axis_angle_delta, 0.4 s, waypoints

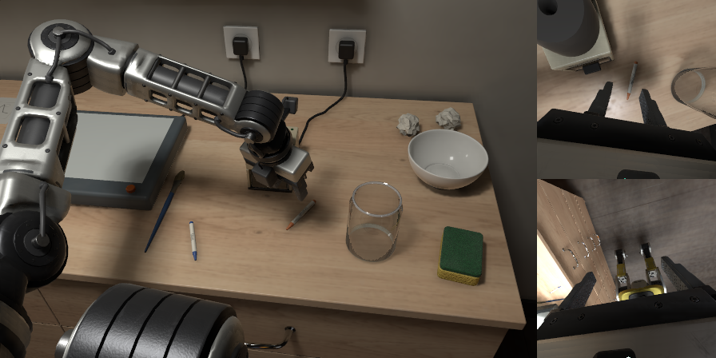R 342 7 304, 0 0 -100, 0 -100 0, 110. L 318 559 84, 16 29 -94, 88 -48 -1, 46. Camera 409 -80 705, -14 72 -68, 99 16 -4

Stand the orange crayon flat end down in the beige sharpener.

right position: 0.0 0.0 0.0
left position: 1.0 -0.7 -3.8; rotation: 1.00 -0.01 -0.01 0.4; gripper: 3.8
